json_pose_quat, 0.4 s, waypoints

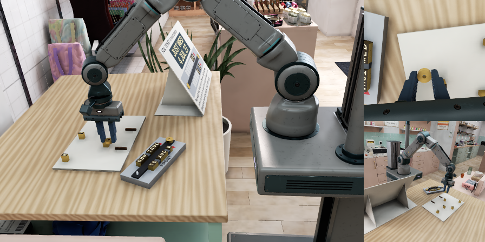R 615 59 75, 0 0 -100, 100 -5 0, 24. Base. Camera 253 916 629, 13 -86 -49, -99 -11 -6
{"arm": {"position": [0.615, 0.059, 0.075], "rotation": [0.001, 0.726, 0.688, 0.000], "gripper": 0.024}, "base": [0.000, 0.000, 0.000]}

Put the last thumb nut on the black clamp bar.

{"arm": {"position": [0.556, 0.117, 0.075], "rotation": [0.002, 0.423, 0.906, 0.001], "gripper": 0.015}}
